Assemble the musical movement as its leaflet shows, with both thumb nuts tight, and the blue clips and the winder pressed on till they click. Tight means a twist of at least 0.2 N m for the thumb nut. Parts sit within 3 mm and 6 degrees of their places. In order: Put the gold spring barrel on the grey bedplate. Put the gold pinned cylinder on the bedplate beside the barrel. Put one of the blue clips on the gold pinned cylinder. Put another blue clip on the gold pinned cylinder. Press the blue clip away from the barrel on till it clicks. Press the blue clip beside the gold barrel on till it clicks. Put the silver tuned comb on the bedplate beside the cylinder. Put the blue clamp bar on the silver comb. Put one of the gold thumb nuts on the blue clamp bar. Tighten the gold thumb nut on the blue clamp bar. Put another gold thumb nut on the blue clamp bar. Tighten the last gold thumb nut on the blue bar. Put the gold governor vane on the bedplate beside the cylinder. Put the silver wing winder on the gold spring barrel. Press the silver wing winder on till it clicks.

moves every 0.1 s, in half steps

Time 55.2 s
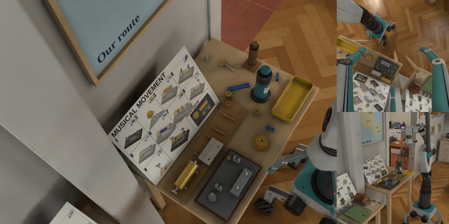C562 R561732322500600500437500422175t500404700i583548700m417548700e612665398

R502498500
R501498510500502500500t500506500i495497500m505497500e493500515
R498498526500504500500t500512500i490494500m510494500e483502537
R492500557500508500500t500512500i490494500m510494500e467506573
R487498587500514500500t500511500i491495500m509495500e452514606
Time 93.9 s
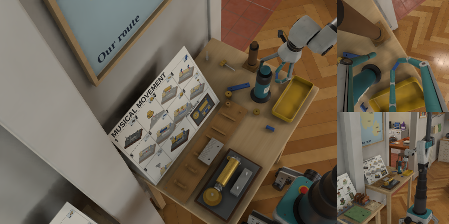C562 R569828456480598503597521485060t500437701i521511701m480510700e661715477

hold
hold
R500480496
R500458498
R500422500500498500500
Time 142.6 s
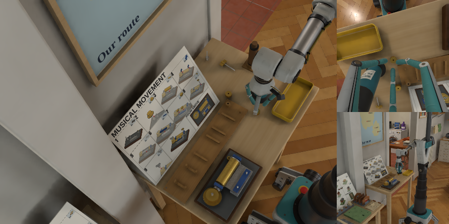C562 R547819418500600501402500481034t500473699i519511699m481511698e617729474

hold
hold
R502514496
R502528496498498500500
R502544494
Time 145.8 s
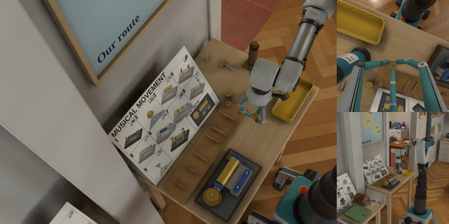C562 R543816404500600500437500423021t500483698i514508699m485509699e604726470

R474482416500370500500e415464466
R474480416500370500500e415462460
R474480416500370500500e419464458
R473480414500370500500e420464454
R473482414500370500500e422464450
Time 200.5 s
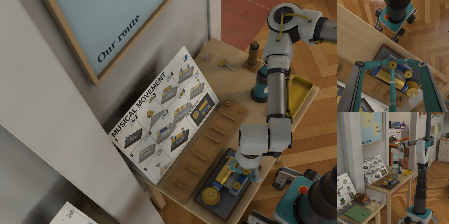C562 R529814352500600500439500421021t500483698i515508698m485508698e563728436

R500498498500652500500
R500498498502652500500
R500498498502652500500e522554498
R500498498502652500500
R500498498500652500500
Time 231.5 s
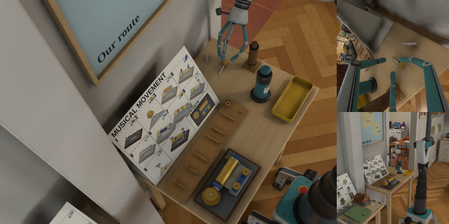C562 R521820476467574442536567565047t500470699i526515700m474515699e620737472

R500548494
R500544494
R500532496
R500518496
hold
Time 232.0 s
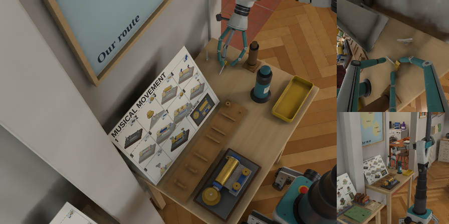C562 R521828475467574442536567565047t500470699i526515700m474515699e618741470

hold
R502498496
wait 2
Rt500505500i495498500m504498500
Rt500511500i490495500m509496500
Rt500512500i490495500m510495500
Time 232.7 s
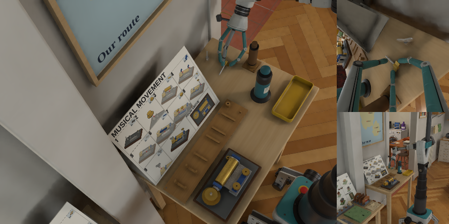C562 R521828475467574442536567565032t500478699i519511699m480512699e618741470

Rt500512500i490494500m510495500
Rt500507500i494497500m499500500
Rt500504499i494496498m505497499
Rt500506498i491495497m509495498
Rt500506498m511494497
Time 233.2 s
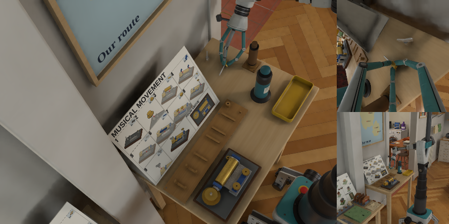C562 R521828475467574442536567565009t500491698i510504698m488506698e618741470

hold
Ri493498498
hold
Rm507498498
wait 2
R500490498
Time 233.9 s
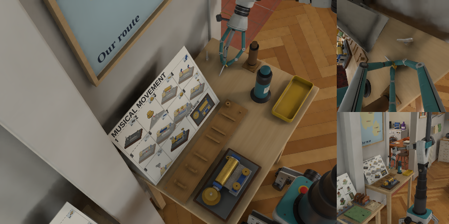C562 R521828475467574442536567565008t500492698i509504698m488505698e618741470

R500482498
R500474498
R502470496
R502464496m508498498
R502462498e505480510
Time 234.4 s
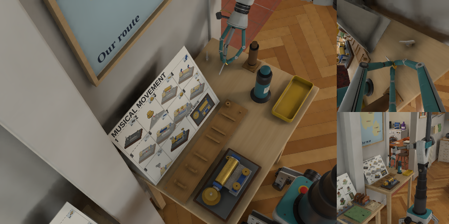C562 R521824475467574442536567565008t500492698i509504698m488505698e619740471

R502470498
hold
hold
hold
Ri492499498
hold
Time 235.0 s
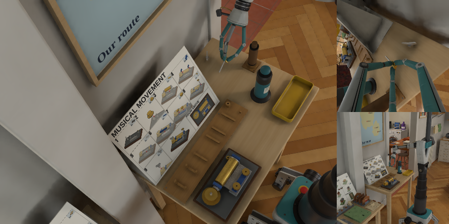C562 R521821475467574442536567565007t500492698i509504698m489505699e620737472

R500492496t500505498i487496495m513495495
R500486496t500510496i481492492m519492492
R500480498m520492492
R502476498t500507498i480492491
R502478498m520493492
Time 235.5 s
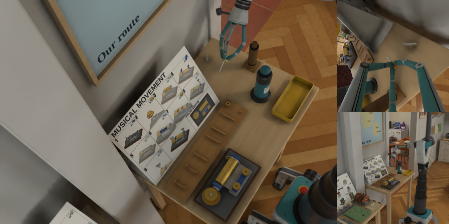C562 R521819476467574442537567565003t500496696i509504698m490504698e621736472

Rt500505498
R500490496
Ri479492491m517497494
Rt500504499m518498494
Rm518499494
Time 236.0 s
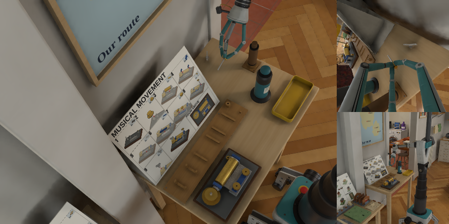C562 R521817476467574442536567565001t500497696i508503698m491502697e622736473

Rt500506497i483491492m516494493
Rt500506497
hold
hold
R497484482504488506500
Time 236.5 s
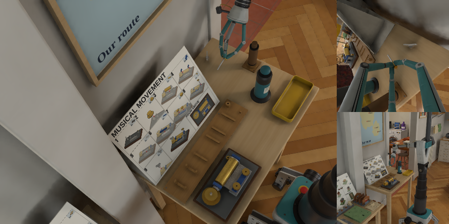C562 R521817475467574442536567565001t500497695i509503698m492501697e622736473

R491470465511476515500i482492493m515495494
R481448437520456529500
R474430416529440542500
R468414396534424552500
R463404384536412557500e500480506
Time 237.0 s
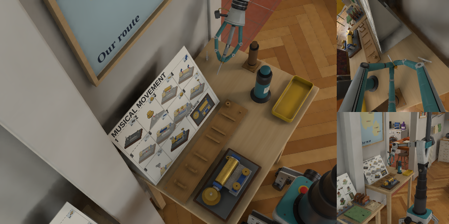C562 R517807464469576443501560580001t500497695i508503698m492500697e625734474

R461398377537406559500e486480503
R460398373537404561500e476478502
R464404370537402561500
R470414370537400561500
R476430371535398562500
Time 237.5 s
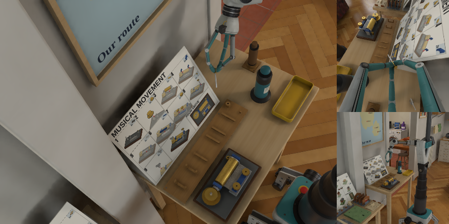C562 R510790442474579445435528571001t500497695i508503698m492500697e620730474

R484446371533398562500
R492466370531396560500e463506489
R502482369531396560500e465510487
R512502369529396560500e469516486
R518518368529396560500
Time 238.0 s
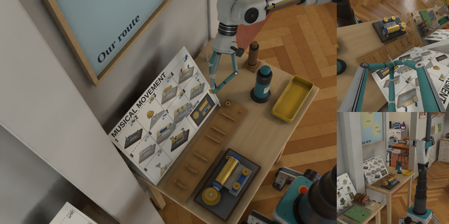C562 R508782413480582447403477501001t500497695i508503698m492500697e612731472

R526534370526394558500
R530544367524394558500
R532548369524392556500
R534550369522394556500
R531552377520398553500
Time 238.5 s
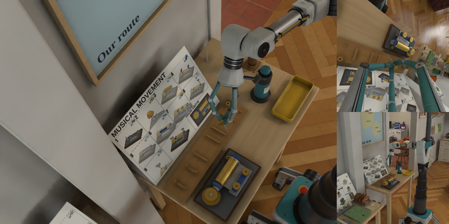C562 R514791387485585449445450433001t500497695i508503698m492500697e605738467

R528556392518410547500e470532470
R520560422513436533500e480528477
R513556457
R507542481503486508500
R502524494
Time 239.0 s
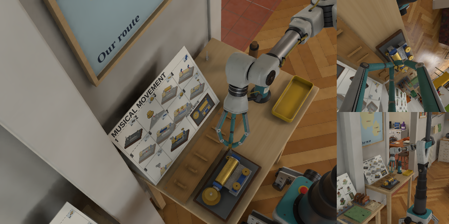C562 R518802373488586450489449415001t500497695i508503698m492500697e601744462

hold
hold
hold
hold
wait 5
R500510494501500508500
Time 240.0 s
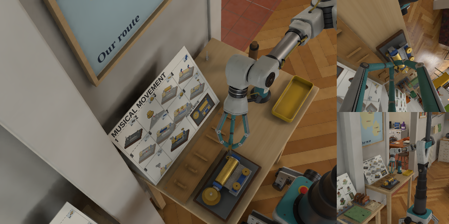C562 R518803373488586450490449415001t500497695i508503698m492500697e601745462

R497518490499500514500
R497522488499500514500
R497516488
R495510488498500504500
R495508490
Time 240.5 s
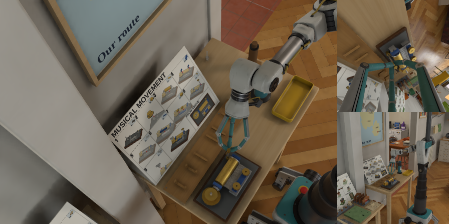C562 R516807371482584449493448415001t500497695i508503698m492500697e604748461

R497510492
R500510496
hold
R502504498
hold
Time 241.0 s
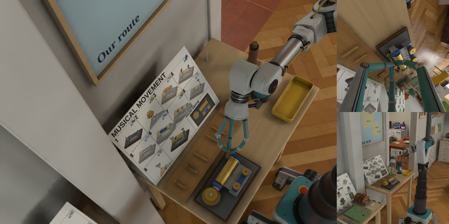C562 R516809371482584449493447415001t500497695i508503698m492500697e604750461

hold
R500498498
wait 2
R500508498
R500516498502498500500
R498518498500490500500
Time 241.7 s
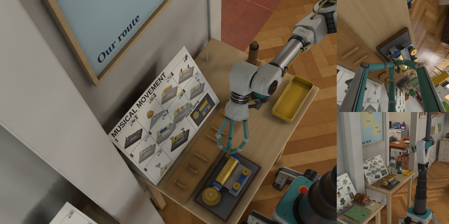C562 R516810371482584449494447415001t500497695i508503698m492500697e604750460

R496510498500482500500
R496502498500484500500
R498500498500488500500
hold
hold
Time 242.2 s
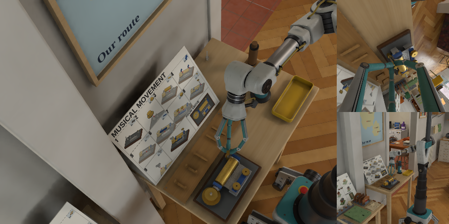C562 R516811371487584447501447415000t500497695i508504698m492500697e602749460

R502500496
hold
hold
Rt500503499i491495496m508498497
Rt500499500i499500500m500500501
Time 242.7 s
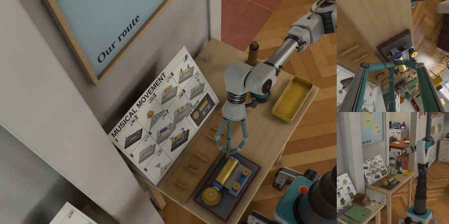C562 R516811371487584447502447415001t500497695i508504698m491500697e602749460

Ri501500500m499500500
Rt500498500i501501500m499501500
Rt500498500i502501500m498501499
Rt500497500i502501500m498501500
Rt500488502i508505500m493506501
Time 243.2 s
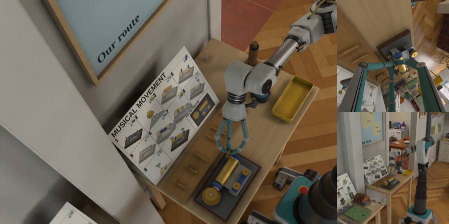C562 R516811371487584447501447415008t500493696i512506698m488502697e602749460

Rt500487503i508505501m493507502
Rt500489503i506504501m494507502
Rt500494502
Ri501501500m498503501
hold
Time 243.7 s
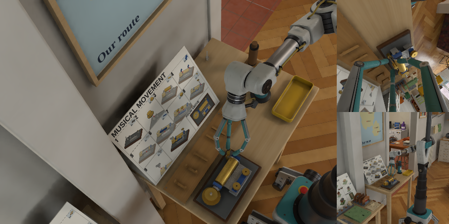C562 R516811371487584447502447415031t500478699i519511699m481510699e602749460

Rt500499500
hold
hold
R502482502t500494500i505503500m495503500
R503462510502500500500
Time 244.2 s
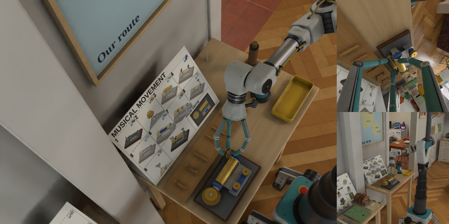C562 R516810371487584447501447415038t500474699i522512699m478513700e602749460

R504436530504502498500i504503500
R506422552506506496500
R507432586511512491500
R507452616517518487500
R508470638523522482500
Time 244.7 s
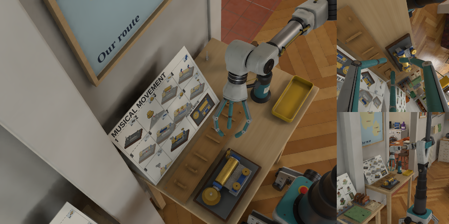C562 R517799384487587453495452413043t500472699i524514699m476514700e605740466

R507478648525526482500
R507480650525526484500e532444532
R507482648525526484500e528446528
R505486648527526486500
R503490648527526486500
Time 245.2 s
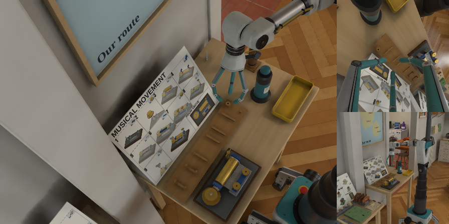C562 R519796419491596472472470409043t500472699i524514699m476514700e611729472

R503496648525526488500
R501502650525526488500
R499514648525524490500
R495526647523522490500
R487538643521520490500
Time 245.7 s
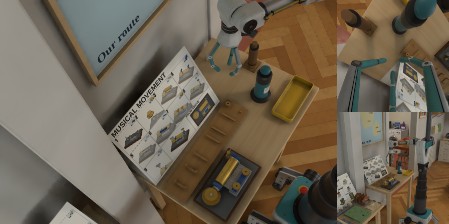C562 R519799451495599489455488412043t500472699i524514699m476514700e614725474

R477546640519518492500e473498492
R456550632517514493500
R435552621516512495500
R424554604512510495500
R424556586
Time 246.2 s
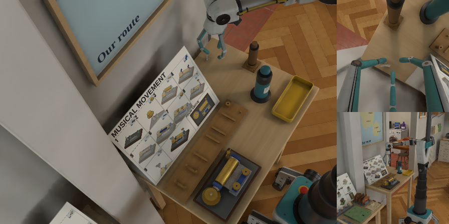C562 R509810477500600498446498416043t500472699i524514699m476514700e603726470

R442558557506504500500
R464552533
R485538511
R494520502
R500508498
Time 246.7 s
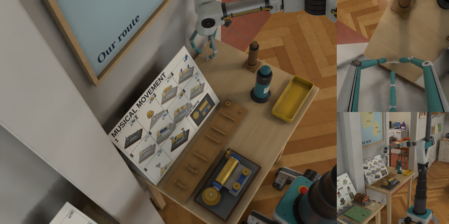C562 R503818484500600500445500416043t500472699i524514699m476514700e592730463

hold
hold
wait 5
R502494496
hold
hold
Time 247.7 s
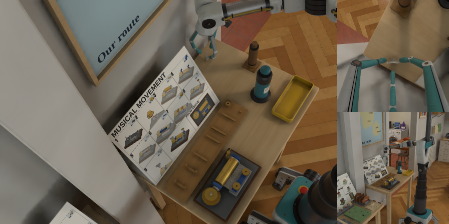C562 R503818484500600500445500416043t500472699i524514699m476514700e592730464

hold
hold
R498512498
R496528498
R496546496
R498552496
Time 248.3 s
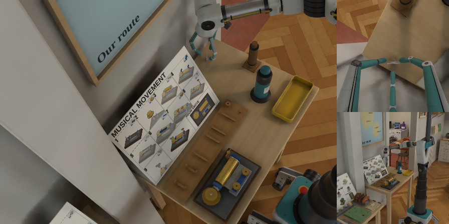C562 R503822484500600500445500416043t500472699i524514699m476514700e591732462

R500546496
R502536496
hold
hold
hold
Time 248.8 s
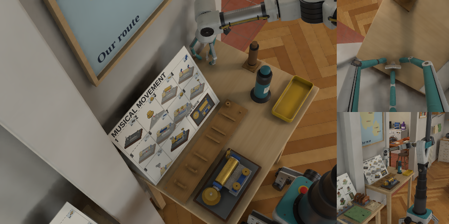C562 R503829484500600500445500416043t500472699i524514699m476514700e590735460

hold
R500498498t500503500i498499500m503499500
Rt500508500i493496500m508496500e492494499
Rt500512500i490494500m511494500
Rt500512500i490494500m511494500
Rt500511500i490494500m505497500
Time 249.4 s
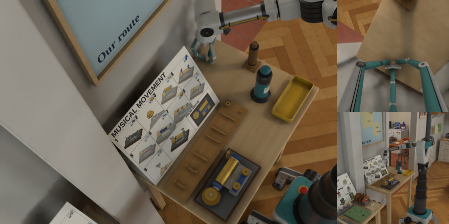C562 R502829484500600500445500416020t500484699i515509699m486508700e589734460

Rt500505500i496498500m505497500
Rt500501500i499499500m502499500
Rt500506497i492495496m510494496
Rt500512495i484490493m516490493
Rt500511496i485491494m515491494
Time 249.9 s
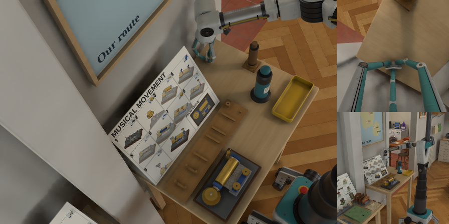C562 R502829484500600500445500416011t500489699i511507699m490506699e589734460

Rm514492494
Rt500509497i485492494m514493494
hold
hold
R502478496
R506458494
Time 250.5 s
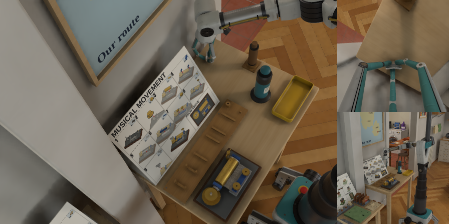C562 R503829484500600500445500416011t500490699i511506699m490506699e590734460

R517432481
R533420463500502500500m515494494
R559422435500504498500
R579430408e588478549
R586440385500506498500t500511496i482491492m517492493e588482543
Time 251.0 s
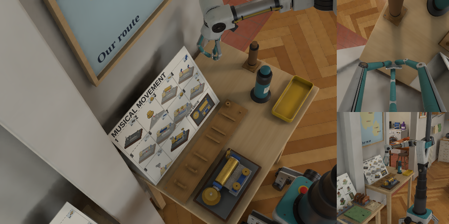C562 R510815475500600501444501417011t500490699i512506699m490506699e601729468

R580444372498508498500t500512495i480490491m519491492
R559446359498512498500t500514495i478489490m521490491
R539448351498514498500
R514454342498518498500t500512496
R498460340498520498500i479489491
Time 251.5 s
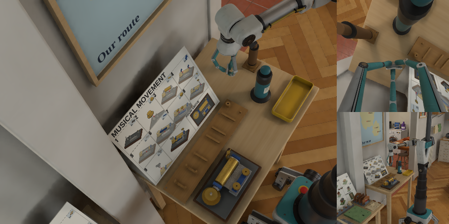C562 R521806451500600501439500421010t500491698i511507699m490506699e610728472

R484468339498520498500
R478474339500520498500t500507498i485492494m515494494e425510464
R474482340500520500500e416510456
R472486338500520500500i484492494
R470492340498518500500t500508497
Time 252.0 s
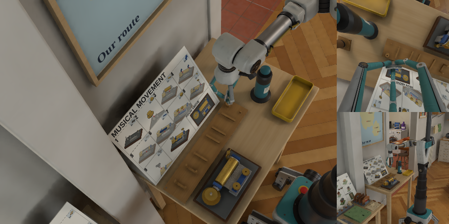C562 R517800416500600501427501432011t500490699i512506699m490506699e594730464

R468494338498518500500
R466498340498518500500
R466498340500518500500
R466498340500520500500
R466498338500520500500
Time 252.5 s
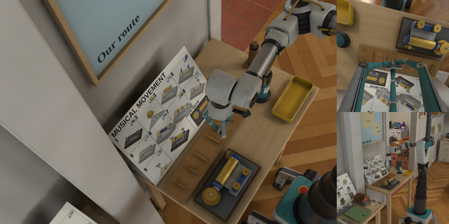C562 R510800387501600500419501441010t500490698i512506699m490506699e574734448

R466498338500520500500
R466498338500518502500e423506386
R466498340500518502500e429502379
R468500342498518502500t500508498i483493493m516495494e436500376
R471510352498518502500
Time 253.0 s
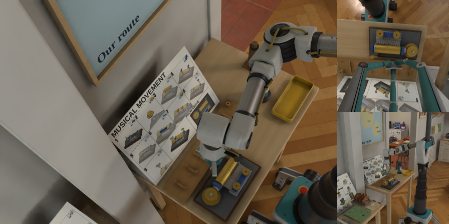C562 R502800352501600500412501453010t500490698i512506699m490506699e558736423

R474522370498516502500
R481536411
R490544453i482493492m516493493
R497536484i482493493m515494494
R502522496
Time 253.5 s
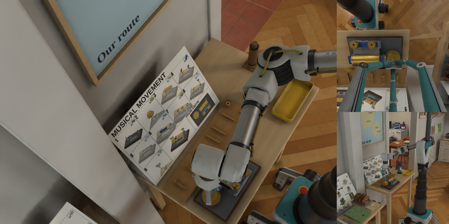C562 R498807334500600500408500460011t500490699i511507699m490507699e553739408

hold
R502502500500500500500
hold
hold
hold
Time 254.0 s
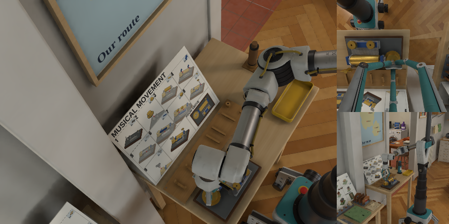C562 R498808334500600500408500460011t500490699i511507699m490507699e553739408

hold
hold
R502498500
hold
R502498502
hold
R502498500
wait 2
R506506500502500500500
R510512499t501507498i482493493
